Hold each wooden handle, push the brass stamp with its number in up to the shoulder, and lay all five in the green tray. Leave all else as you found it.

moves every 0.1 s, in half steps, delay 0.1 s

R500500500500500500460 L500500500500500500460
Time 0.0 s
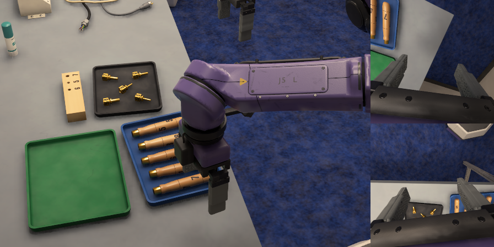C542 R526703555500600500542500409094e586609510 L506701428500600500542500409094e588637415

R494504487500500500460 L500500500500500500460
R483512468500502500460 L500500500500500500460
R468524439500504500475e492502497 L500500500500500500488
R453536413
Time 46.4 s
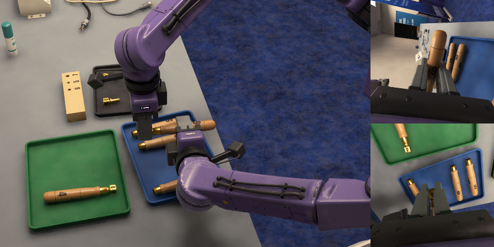C542 R477718481497600505484495599013e539635529 L496718488485522596503598478021e580684406

R502502501 L498500496
R497502498 L502498497
R494500498 L505500496
R493500500
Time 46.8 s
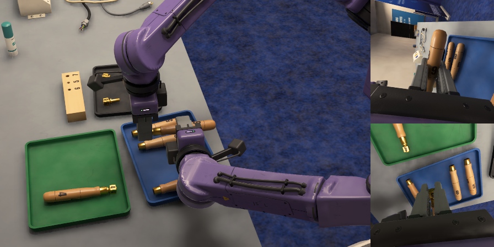C542 R477718481498600507483493598013e539635527 L496718488484524596504597476021e580682405

L507500500
hold
hold
hold
L500500500500500500500
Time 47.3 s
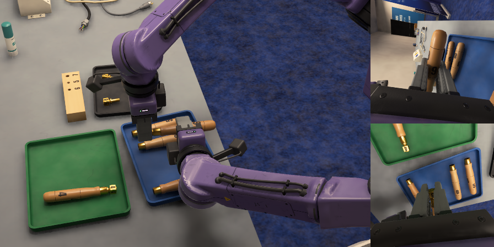C542 R477718481500600507483493598013e539636527 L496718487483524596504597476021e580682404

hold
hold
hold
hold
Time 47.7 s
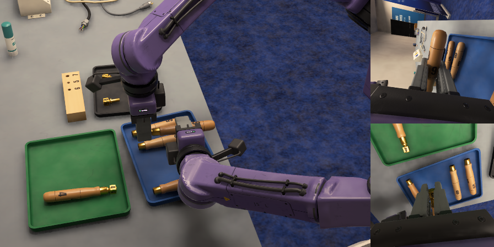C542 R476718481499600507484493598013e538636527 L496718487483524596504597476021e580682404

L500500500
hold
hold
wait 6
R506500502 L500500500500500500514
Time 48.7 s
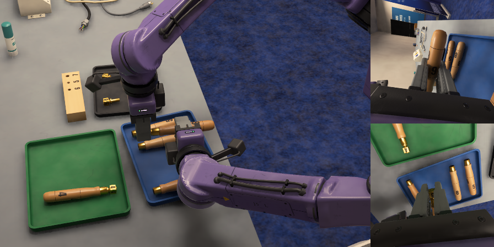C542 R476718481499600507484493598013e538636527 L496718487483524596504597476021e580682405

R510500504 L501500498
R510500506 L508498491
R506500509500504500500 L514494478
R501502510498512499500 L514488452497498501500
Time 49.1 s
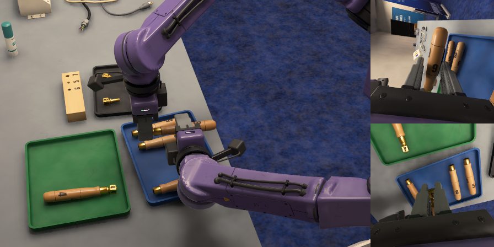C542 R477719481498600507484493598013e539635527 L496718487483524596504597476035e580682404

R496504510498522499500 L507482422496492500507
R492506505498534499500 L501476391494484498500
R490506501500542500500 L495474371492476497500
R490508496500550500500 L490472356489472498500
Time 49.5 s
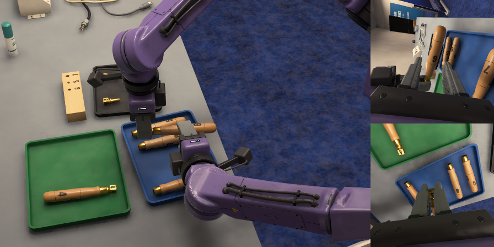C542 R477719483500600506495494600013e539635528 L497715476479526594506596474042e583678396

R490508496500552500500 L488470355488470497500
R490508496500554500500 L489472372489472495500
R488506497500554500500 L490478396490476496500
R489506495497556501500 L494486435
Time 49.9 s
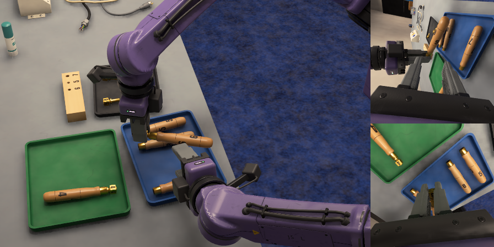C542 R475721482501600506522494597013e539636524 L495711454465532588512595470042e591671382

R489506495497556501500 L497492465
R489508495499556502500
R489508495499556502500
R489506495500554500500
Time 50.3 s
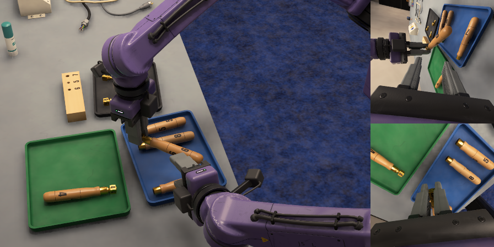C542 R473722481503600505550495587013e538638522 L495710448461534586514594469042e594668379

R489506495499554502500
R488506497499554502500
R489508498499556502500
R489508495497556501500
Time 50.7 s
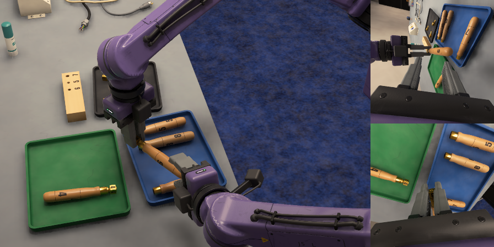C542 R471723481503600503572495569013e538639519 L495710448461534586514594469042e594668379

R489506495498556499500
R489506495498556499500
R489506495500554500500
R490508496499554502500
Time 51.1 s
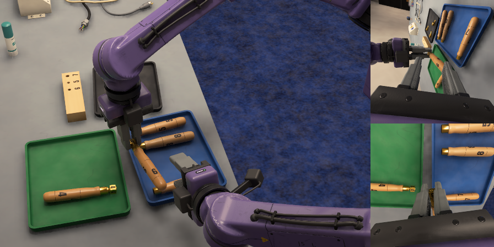C542 R470724480504600502590496544013e537641517 L495710448461534586514594469042e594668379

R489506495499554502500
R490508496499556502500
R489506495499556502500
R489508495501556503500
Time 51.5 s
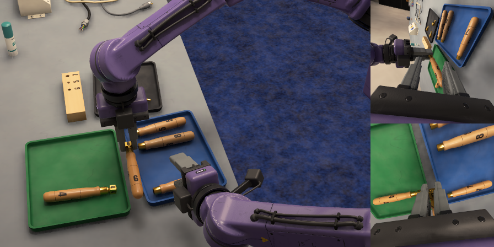C542 R468725479504600500599496517013e537643515 L495710448461534586514594469042e594668379

R489506495501556503500
R489506495500554500500
R488506497500556500500
R488508497500554500500
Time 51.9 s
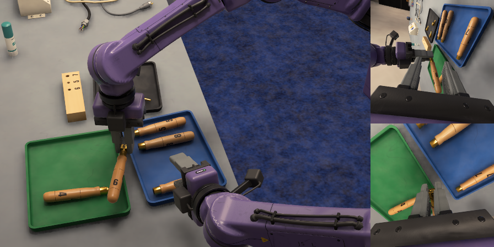C542 R466726479503600500599497487013e537645513 L495710448461534586514594469042e594668379

R489508495499556502500 L500500500
R489506495501554503500
R489506495501556503500
R490506496502556501500
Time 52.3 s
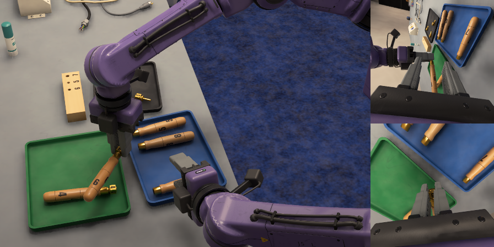C542 R464728478502600499591498459013e537647511 L495710448461534586514594469042e594668379

R489508495500556500500
R489508495499554502500
R489508495499554502500
R488506497501554503500
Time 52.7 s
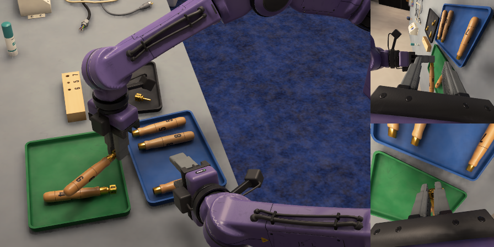C542 R463729477501600499576498435013e536650509 L495710448461534586514594469042e594668379

R489504495502556501500
R489506495502556501500
R489508495500556500500
R489508495500554500500
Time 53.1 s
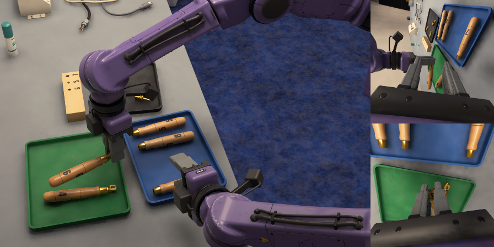C542 R461730477500600500553499415013e536652508 L495710448461534586514594469042e594668379

R489512498500552500500
R490520496500544500500
R494534498502534501500
R495548497501522503500
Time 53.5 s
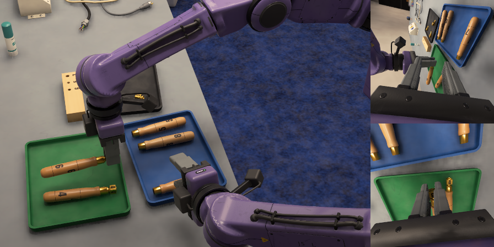C542 R459732476500600500529499404013e535656507 L495710448461534586514594469042e594668379

R498560499
R498558499
R499552502500502500500
R499532502
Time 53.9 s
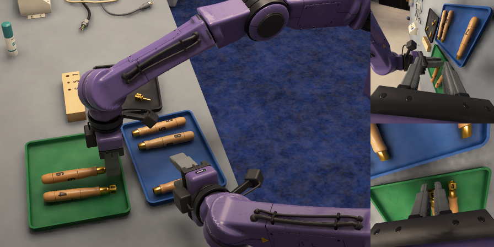C542 R459741476500600500522500402013e534661506 L495710448461534586514594469042e594668379

R499518502
R500506500
hold
hold
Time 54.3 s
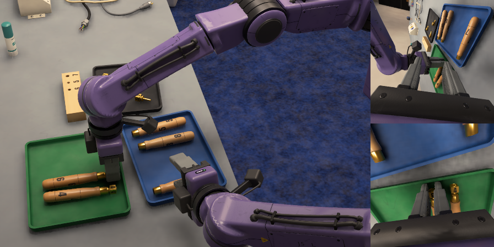C542 R459744476500600500522500402013e533664506 L495710448461534586514594469042e594668379

hold
R500500500500500500510
R500500500500500500507
hold
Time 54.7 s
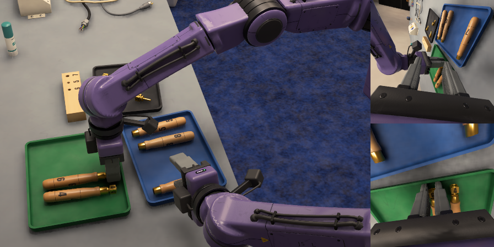C542 R459744476500600500522500402021e533664506 L495710448461534586514594469042e594668379

hold
R500496500
R502484501
R503468502
R512454515500498500500
R525444528500496500514
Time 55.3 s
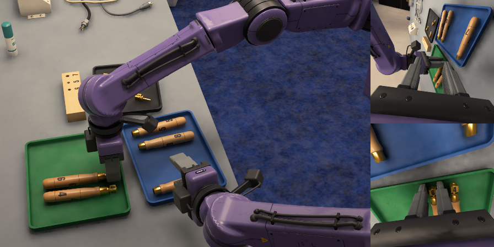C542 R459742476500600500522500402020e534663506 L495710448461534586514594469042e594668379

R545450552500494500500
R561458572500494500500
R574474588500492500500e548380526
R580488594501492498500
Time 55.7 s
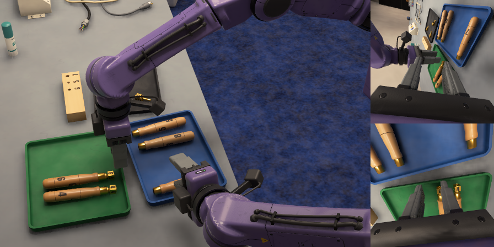C542 R464735482499600500524500403034e537648508 L495710448461534586514594469042e594668379

R573498587501492498500
R561502572501492498500
R539504546
hold
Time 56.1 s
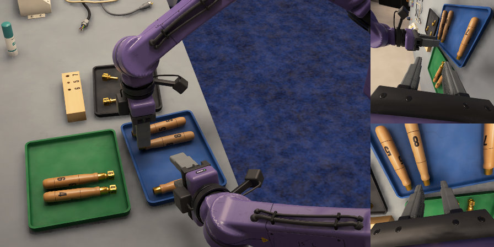C542 R475733495499600500528500404034e544634513 L495710448461534586514594469042e594668379

R508502510
hold
hold
R502500501
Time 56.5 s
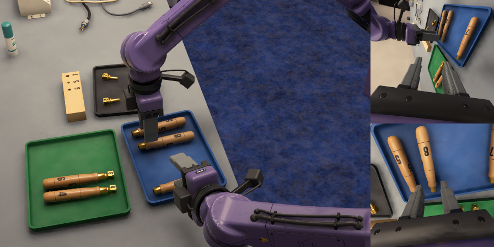C542 R477734498500600500530500404034e545632514 L495710448461534586514594469042e594668379

R502502501
R500510500 L497502508
R500522500 L493504515
R500538500 L489506524
R499550502 L486508529
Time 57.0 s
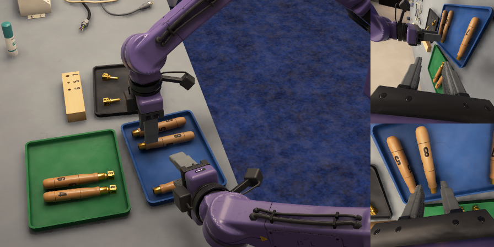C542 R477735498500600500530500404034e545632514 L494710449461534586514594469042e593668379

R499552502 L485510535
R499546502 L483512541
R500530500 L479512544
R500516500500500500466 L480512546
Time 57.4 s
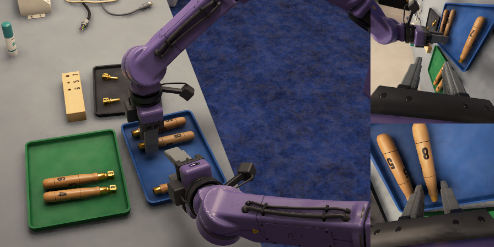C542 R477743499500600500530500404034e542636513 L492712454461534586514594469042e591669382

L480510542
L484510540
L486508534
L487508527
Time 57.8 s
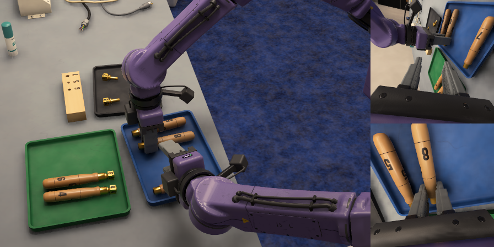C542 R477744499500600500530500404019e541637513 L489713461461534586514594469042e587671388

L491504518
hold
hold
R502498501
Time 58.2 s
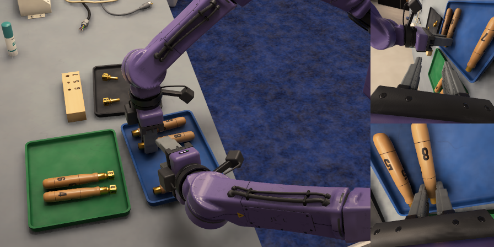C542 R477744499500600500530500404019e541637513 L488714464461534586514594469042e585672391

R501484498 L500500500
R500466496497500501500
R499444483492500497500
R499432468484498495500
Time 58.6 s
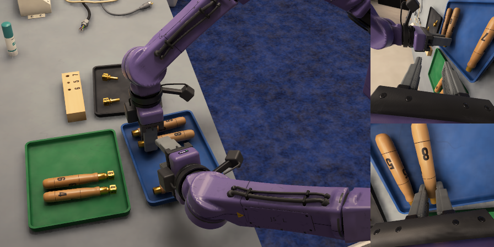C542 R477742498500600500530500404019e542636513 L487714464461534586514594469042e585672391

R496428443475494491500
R496434421465490487500
R495440404458488485500
R493444396454488483500
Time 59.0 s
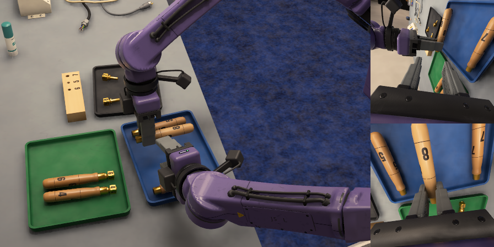C542 R477731490505599487532486406019e543633517 L488714464461534586514594469042e585672391

R494444394452488481500
R493446396454488483500
R494452409459490486500
R495460426465492487500
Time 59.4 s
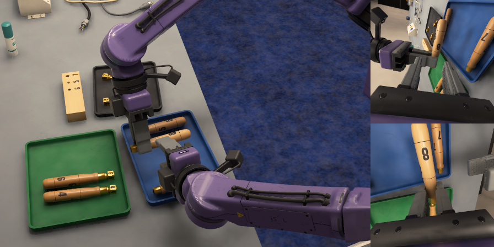C542 R476723474515592465535462415019e539637523 L488714464461534586514594469042e585672391

R497474453
hold
hold
hold
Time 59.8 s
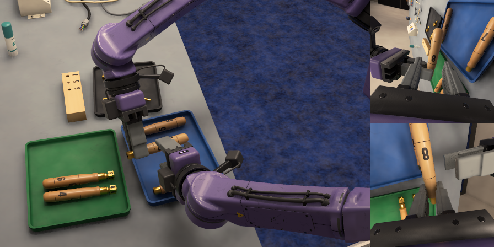C542 R475719466520587455536451421019e536641524 L487714464461534586514594469042e585672391

hold
L497502508
L495506516
L489512529
L485514535
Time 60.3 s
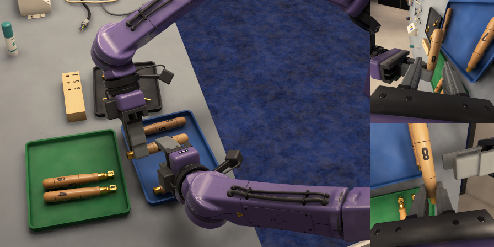C542 R475719466520587455536450421019e535642524 L487714464461534586514594469042e585672391

L480516542
L480516542
L482516539501500498500
L487512532
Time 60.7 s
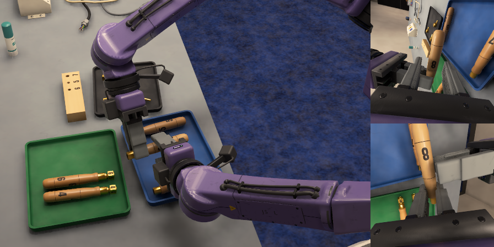C542 R475719466520587455536450421019e535642524 L485717470461534586514594469042e582675397

L492508521
hold
hold
hold
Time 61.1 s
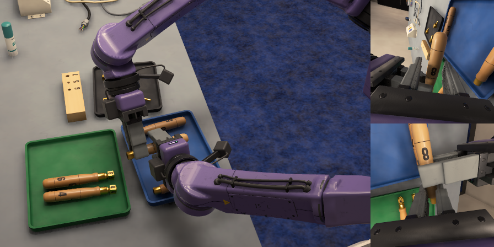C542 R475719466520587455536450421019e535642524 L483718474462534586514594469042e581677402

L500500500500500500460
L500500500500500500460
L500500500500500500469
L500498500
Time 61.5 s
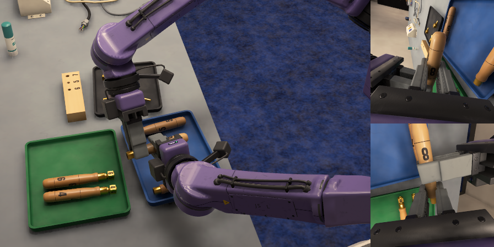C542 R475719466520587455536450421019e535642524 L483719474462534586515594469021e581677402

R503500499500500500515
hold
hold
hold
R500498500
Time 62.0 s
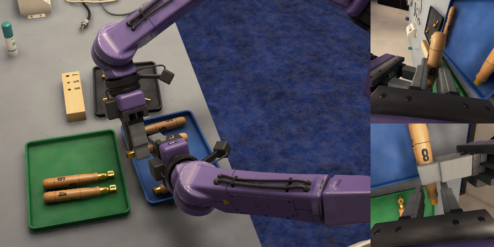C542 R475719466520587455536450421034e536641524 L483718474462534586514594469021e581677402

R497490505
R495480511
R487470527502500501500
R481466545504502500492 L502500504498500499500
R471476572510504504500 L514500519492500497500
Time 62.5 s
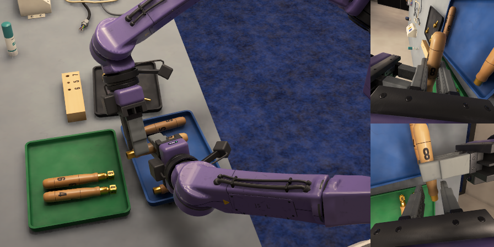C542 R474716468520587455536451421033e536641525 L483718474462534586514594469021e581677402

R464492593516506505500 L532500539484500495500
R457514615521508508500 L554500563476500489500
R452530626524510511500 L570502580470500488500
R451540632529510511500e494508513 L571502581468500487500
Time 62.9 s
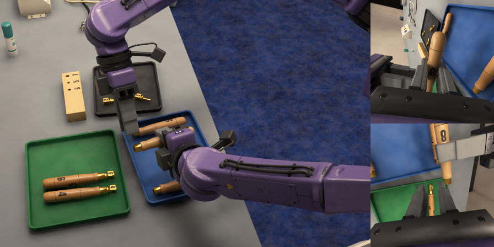C542 R469715482516591461535458416026e536640529 L487718480463541583517591462021e581672402

R450546634529510511500 L563504571471500489500
R449546636531510511500 L542504546479500492500
R448548633531512511500
R448546633531512511500
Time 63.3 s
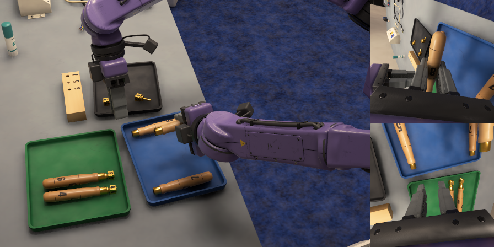C542 R461722502509596474532472409026e534642531 L496719491465555576522584450021e581658407

R448548633530512509500 L503500502
R451546632530510509500
R453544629528510508500
R459538612525508509500
